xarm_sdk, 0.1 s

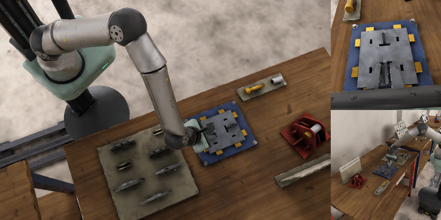R 658 155 39, 32 59 -74, 88 -47 0, 16. Camera 693 -165 1045, -21 27 -94, 77 63 0
arm.set_servo_cartesian([658.1, 154.6, 38.7, -179.8, -42.0, 61.6])
arm.set_gripper_position(124)

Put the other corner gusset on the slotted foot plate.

arm.set_servo_cartesian([658.2, 154.7, 39.0, -179.8, -41.9, 61.6])
arm.set_gripper_position(140)
